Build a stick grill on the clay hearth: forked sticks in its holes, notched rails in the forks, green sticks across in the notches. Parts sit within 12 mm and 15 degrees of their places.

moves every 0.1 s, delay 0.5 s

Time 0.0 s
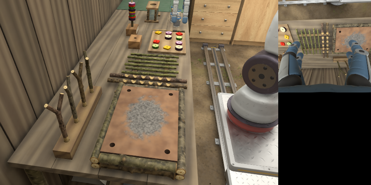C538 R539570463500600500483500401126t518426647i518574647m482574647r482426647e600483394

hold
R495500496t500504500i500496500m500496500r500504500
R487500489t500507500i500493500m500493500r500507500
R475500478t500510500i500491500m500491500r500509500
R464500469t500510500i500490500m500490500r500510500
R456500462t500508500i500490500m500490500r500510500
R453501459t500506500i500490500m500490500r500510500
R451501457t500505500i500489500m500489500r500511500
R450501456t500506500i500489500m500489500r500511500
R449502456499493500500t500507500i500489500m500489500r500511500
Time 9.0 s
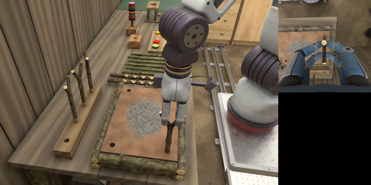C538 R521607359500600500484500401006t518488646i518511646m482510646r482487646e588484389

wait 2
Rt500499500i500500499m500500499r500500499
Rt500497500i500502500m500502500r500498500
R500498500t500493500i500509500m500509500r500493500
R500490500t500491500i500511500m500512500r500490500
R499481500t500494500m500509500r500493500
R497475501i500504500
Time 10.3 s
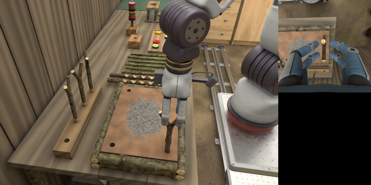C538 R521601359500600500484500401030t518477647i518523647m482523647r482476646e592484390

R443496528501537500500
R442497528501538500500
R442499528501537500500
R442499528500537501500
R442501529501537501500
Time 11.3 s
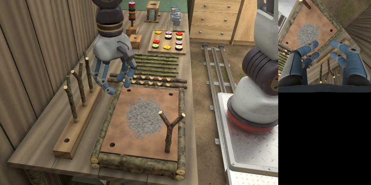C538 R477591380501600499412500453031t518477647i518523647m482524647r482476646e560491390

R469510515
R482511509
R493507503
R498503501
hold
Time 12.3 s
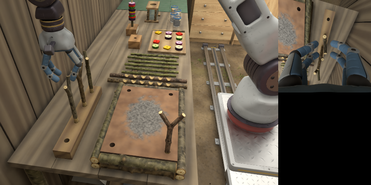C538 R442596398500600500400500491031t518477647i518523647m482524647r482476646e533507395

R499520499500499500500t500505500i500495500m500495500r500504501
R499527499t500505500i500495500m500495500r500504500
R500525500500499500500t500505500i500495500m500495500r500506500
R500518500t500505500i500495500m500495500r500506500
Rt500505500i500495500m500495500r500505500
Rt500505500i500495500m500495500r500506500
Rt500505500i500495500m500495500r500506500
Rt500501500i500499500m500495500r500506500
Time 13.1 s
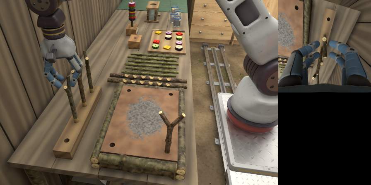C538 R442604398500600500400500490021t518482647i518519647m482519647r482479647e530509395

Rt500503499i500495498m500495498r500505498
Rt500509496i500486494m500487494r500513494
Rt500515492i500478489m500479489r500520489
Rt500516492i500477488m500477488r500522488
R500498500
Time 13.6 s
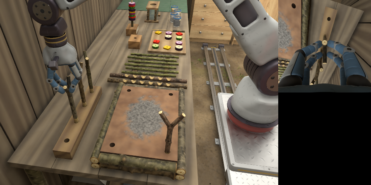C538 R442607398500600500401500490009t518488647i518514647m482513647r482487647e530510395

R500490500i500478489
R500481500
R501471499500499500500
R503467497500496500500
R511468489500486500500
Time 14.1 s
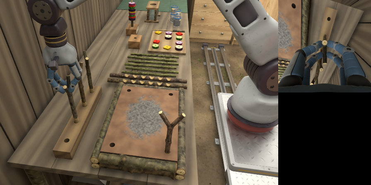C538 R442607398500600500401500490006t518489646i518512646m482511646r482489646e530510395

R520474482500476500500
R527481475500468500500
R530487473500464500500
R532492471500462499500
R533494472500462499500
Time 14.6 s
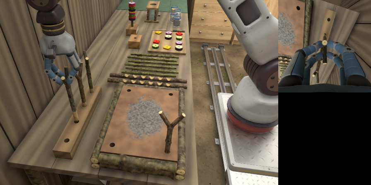C538 R443595397500600500401500486006t518489646i518512646m482511646r482489646e535505395

R532497471499462500500
R532498471499462500500
R531500472500464499500
R529501474500468499500
R523505480500478500500
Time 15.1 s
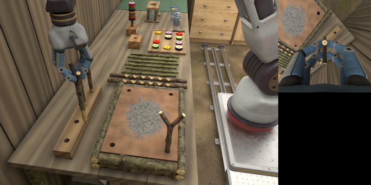C538 R457587384500600500426500433006t518489646i518512646m482511646r482489646e549496389

R516507486499489500500
R507506493
R503502497500499499500
R500500500
R500500500500500500500
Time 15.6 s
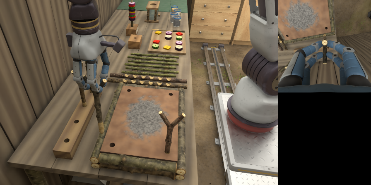C538 R473587370500600500478500402006t518489646i518512646m482511646r482489646e561491386

hold
hold
hold
R504506499
R507512498
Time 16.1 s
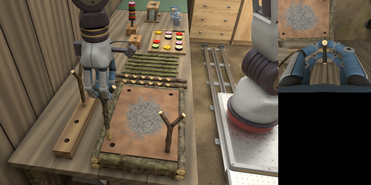C538 R476589367500600500484500401006t518489646i518512646m482511646r482489646e561491385

R506515498
R503515499
R500516500
R500518500
R500522500
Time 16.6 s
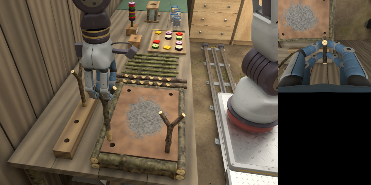C538 R477591366500600500484500401006t518489646i518512646m482511646r482489646e562491385

R500525500
R500521500
R500514500
R500507500
hold
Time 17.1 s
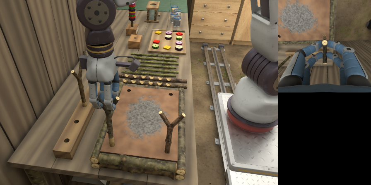C538 R478600366500600500484500401006t518489646i518512646m482511646r482489646e559492384

hold
R500499501t500511495i500483493m500483492r500516493
Rt500504499i500494498m500494498r500506498
R500499500t500499500i500501500m500501500r500499500
hold
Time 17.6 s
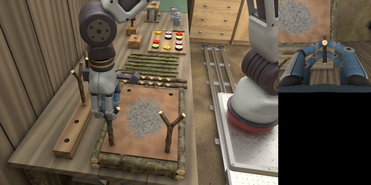C538 R478607366500600500484500401006t518490646i518512646m482511646r482489646e555494384

hold
Rt500499500i500500499m500500499r500500499
Rt500497500i500502500m500502500r500498500
R500498500t500493500i500507500m500507500r500493500
R500489500t500490500i500510500m500510500r500490500
R500478501i500507500
R498467504500504500500
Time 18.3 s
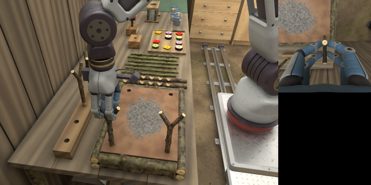C538 R478607366500600500484500401011t518487646i518514647m482513647r482487647e556494384

R494461510500510500500
R487465522500522500500
R480475532500532500500
R476487539500539500500
R475493541501541500500
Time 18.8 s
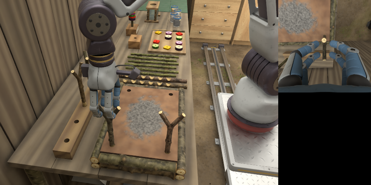C538 R478601367500600500484500401030t518477647i518523646m482523646r482477646e559492385

R475498542501541500500
R475500542501541500500
R475502543500541500500
R475503542500541500500
R475504542501541500500
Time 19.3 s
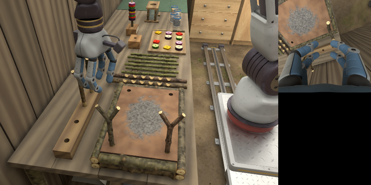C538 R469587381500600499439500421031t518476647i518523646m482524646r482476646e557493390

R475506541501540500500
R476510541501537500500
R478513537501532501500
R484517526501520501500
R491518515500509501500
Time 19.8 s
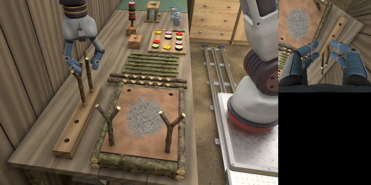C538 R457588402501600499402500481031t518476647i518523646m482524646r482476646e545498398

R497512506500503500500
R499505502
R500500499
hold
hold
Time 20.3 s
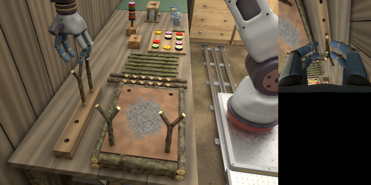C538 R446594420500600500405500532031t518476647i518523646m482524646r482476646e536506405

hold
hold
R499509499500497500500t500503500i500497500m500497500r500503500
R499519498500495500500t500505500i500496500m500496500r500504500
R499527498t500505500i500496500m500496500r500504500
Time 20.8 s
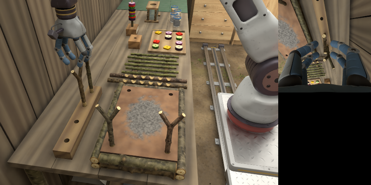C538 R446596420500600500406500534031t518476647i518523646m482524646r482476646e535506405

R500526499t500505500i500496500m500496500r500504500
R500517500t500505500i500496500m500496500r500504500
R500507500t500505500i500496500m500496500r500504500
Rt500505500i500496500m500496500r500504500
Rt500505500i500496500m500496500r500504500
Rt500505500i500496500m500496500r500504500
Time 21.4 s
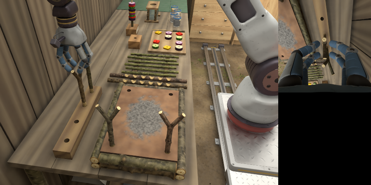C538 R446605420501600500405501530021t518482647i518519646m482520646r482480646e532508405

Rt500500499i500501500m500495500r500504500
Rt500499499m500495500r500504500
Rt500504499i500495499m500497499r500503499
Rt500511497i500486495m500488495r500512495
R500498500t500516493i500478490m500480490r500520490
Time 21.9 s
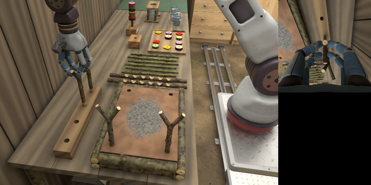C538 R446607420500600500405500530010t518489647i518515647m482514646r482486646e532509405

R500490500t500516492i500476488m500477488r500522488
R500480500r500521489
R502472500500499500500
R506469501500498500500m500478489
R519471503500493500500
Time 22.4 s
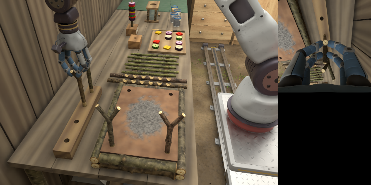C538 R446607420500600500405500530007t518491646i518514647m482512646r482488646e532509405

R534476505500486500500
R548482506500475500500
R555487507500466500500
R560491509500461500500
R561493509500460500500
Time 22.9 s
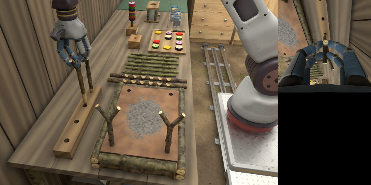C538 R449594420500600500403500526006t518491646i518514646m482512646r482489646e538504405

R561495509500460499500
R561496508500460499500
R561497508500460499500
R561498508500460499500
R560499509500460499500t500516492r500520490
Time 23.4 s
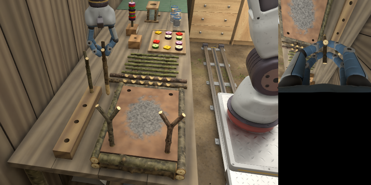C538 R476588424499600500405499470006t518491646i518514646m482512646r482489646e562491403

R560499509500461499500
R556500508500467499500
R549501506500474499500
R537505505500484499500
R524507503500492499500
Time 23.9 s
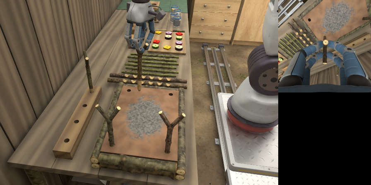C538 R507587428499600500447500415006t518491646i518514646m482512646r482489646e588484398

R511506502
R504502501
hold
R500500500
hold
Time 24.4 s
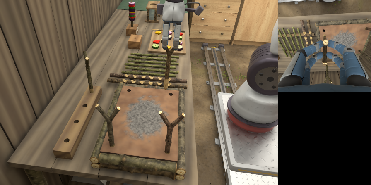C538 R530588431500600500484500401006t518491646i518514646m482512646r482489646e604484391

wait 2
R505506499i500476488m500479489r500519491
R509511499
R508514499
R503515500
R501516500
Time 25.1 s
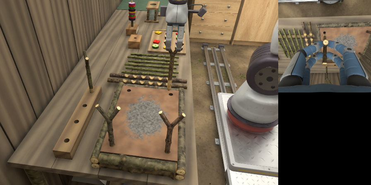C538 R531589432501600500484500401006t518491646i518514646m482512646r482489646e605484391

R500518500
R500522500
R500525500
R500521500
R500514500
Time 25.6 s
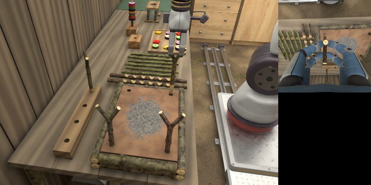C538 R533596431501600500484500401006t519491646i518514646m482511646r482489646e603484392

R500507500
hold
hold
Rt500513494i500481492m500484493r500514494
R500499500t500504498i500493498m500494498r500505498
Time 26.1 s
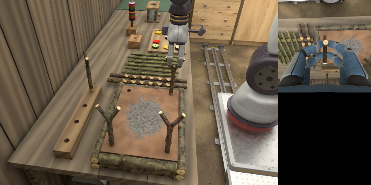C538 R533606431501600500484500401006t519491646i518514646m482511646r482489646e597484395

Rt500499500i500501500m500501500r500499500
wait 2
Rt500499500i500500499m500500499r500500499
Rt500497500i500502500m500502500r500497500
R500498500t500491500i500507500m500507500r500493500
R500489500t500489500i500510500m500510500r500489501
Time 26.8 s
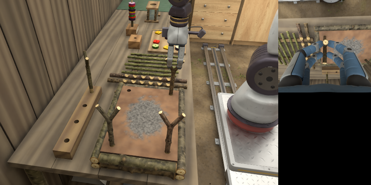C538 R533606431501600500484500401010t519489647i518515647m482513647r482487646e596484396

R499479500t500491500i500507500m500508500r500492500
R495473501i500503500r500496500
R488474502500503500500r500499500
R472478504500510500500i500499500
R456484506500518500500
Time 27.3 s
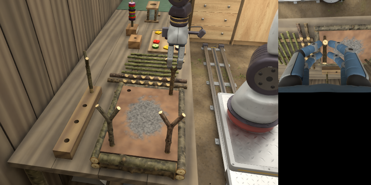C538 R533606431501600500484500401021t519483647i518520647m482518646r482482646e598483395

R441490508500526500500
R435493509500531500500
R431496509500534500500
R431498509500535501500
R431500509500535501500
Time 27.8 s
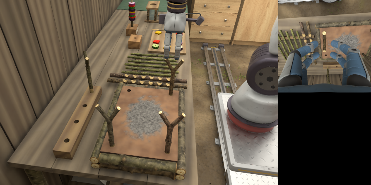C538 R525594432500600500475500403032t519476647i518524647m482524646r482476646e596484396

R431501509500534501500
R430502510501531501500
R432503509501526501500
R437505509500516501500
R445507507
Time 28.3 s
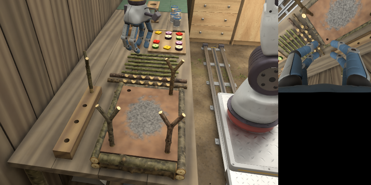C538 R492591437501600500427500431031t519476647i518524646m482524646r482476646e568489406

R461511505
R477512503
R490508502
hold
hold
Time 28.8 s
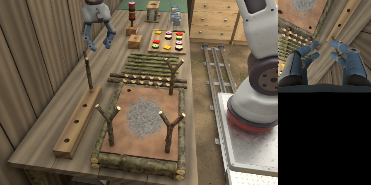C538 R458592442500600500405500468031t519476647i518524646m482524646r482476646e541503413

hold
hold
hold
hold
R500509499t500504500i500497500m500497500r500503500
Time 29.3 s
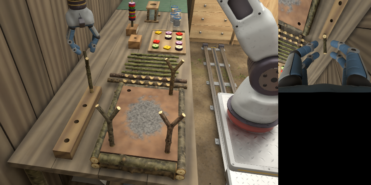C538 R449596443500600500405500467031t519476647i518524646m482524646r482476646e536507414

R500519498t500505500i500495500m500496500r500504500
R500527498t500505500m500496500r500504500
R501526499t500505500i500495500m500496500r500504500
R500517500t500505500i500495500m500496500r500504500
Rt500505500i500495500m500496500r500504500
R500500500t500505500i500495500m500496500r500504500
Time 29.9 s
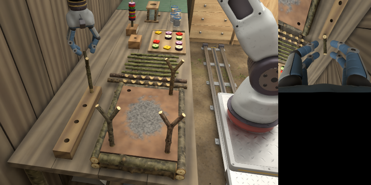C538 R449600442500600500405500467026t519479647i518521647m482522646r482478646e535508415

Rt500505500i500495500m500496500r500504500
Rt500503500i500498500m500496500r500504500
Rt500500499i500500499m500495500r500504500
Rt500499499i500500499m500498500r500505500
Rt500505498i500494498m500496498r500504498
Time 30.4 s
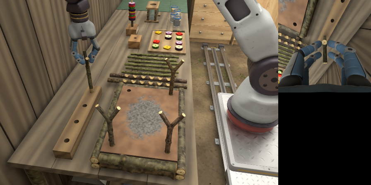C538 R449607442500600500405500467011t519487647i518514647m482516646r482484646e533509415

Rt500511496i500485494m500487494r500512494
R500499500t500516493i500477490m500479490r500520490
R500490500t500516493i500476489m500477489r500522489
R500480500
R501470500500498500500m500479490
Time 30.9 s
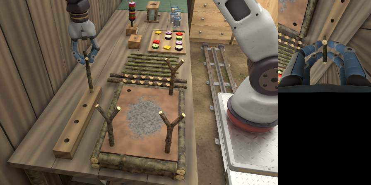C538 R450607442500600500405500467010t519488646i518514646m482513647r482488647e533509415

R504465500500495500500
R515465499500485500500r500521490
R527471498500474500500
R538480497500466500500
R543487496500462500500
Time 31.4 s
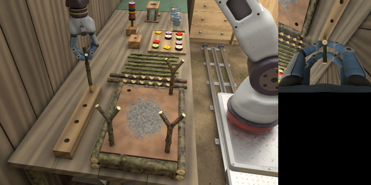C538 R450600442500600500406500467006t519490646i518512646m482512646r482489646e535508414

R545494495500461499500
R545497495500462499500
R543500496500464499500
R540501497500468500500
R531505497500478500500
